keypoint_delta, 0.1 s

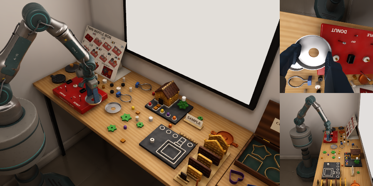R -305 1041 1258, -9 99 10, -62 -14 78, 70. Base. Camera 1139, 0 63 77, 100 0 0

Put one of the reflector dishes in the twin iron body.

R477501545507503493492498511 B500500500
